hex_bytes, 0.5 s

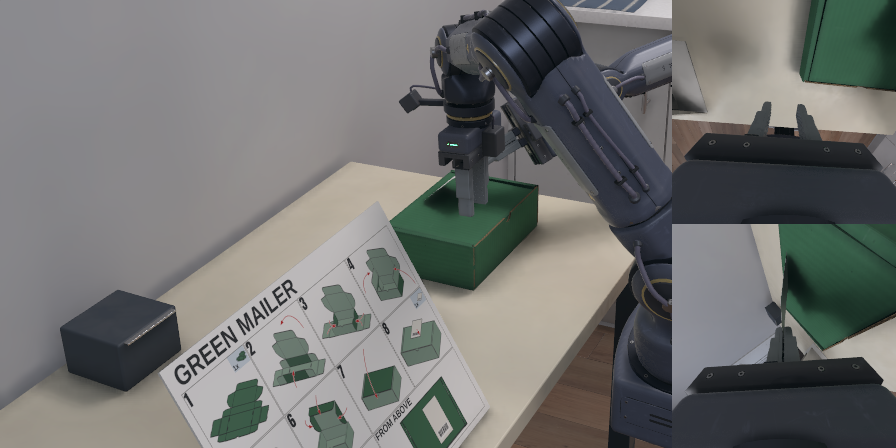R 192 683 1616, -87 39 -29, 47 83 -29, 0. L 154 662 1415, 3 100 -2, 52 0 86, 36. Base. Camera 832, -3 44 90, 100 6 0

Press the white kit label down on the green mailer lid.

8009427FF800800800FF2B55C2A841801799814AC3800800800
